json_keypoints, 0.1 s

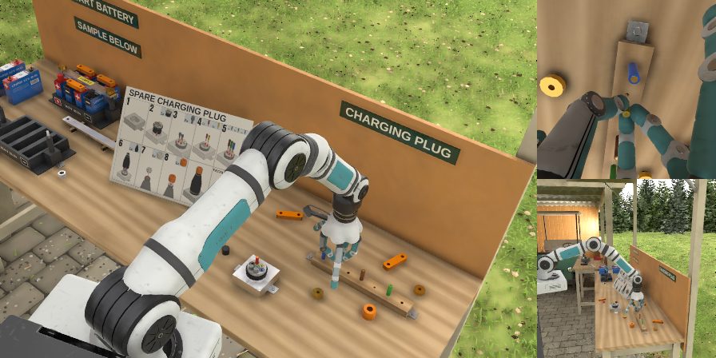R 660 -231 63, 0 0 -100, 48 -88 0, 4, tips 0 -9 146, 102 -33 138, 6 8 147, -6 8 147, -102 -33 138. Base. Camera -404 -348 1207, 73 22 -65, 33 -94 5
{"arm": {"points": [659.9, -231.3, 182.7, 654.7, -221.0, 62.7, 666.0, -241.9, 62.7], "thumb": [0.0, -9.4, 146.2], "index": [101.9, -33.2, 137.9], "middle": [6.2, 7.7, 146.9], "ring": [-6.0, 8.4, 146.8], "little": [-101.7, -33.1, 138.3]}, "base": [0.0, 0.0, 0.000]}

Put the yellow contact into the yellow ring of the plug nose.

{"arm": {"points": [651.9, -215.3, 196.6, 647.3, -206.7, 76.6, 657.1, -224.1, 76.6], "thumb": [0.0, -0.8, 141.1], "index": [95.9, -31.2, 141.9], "middle": [1.0, 0.8, 142.0], "ring": [-0.8, 2.4, 142.4], "little": [-95.7, -31.1, 142.3]}}
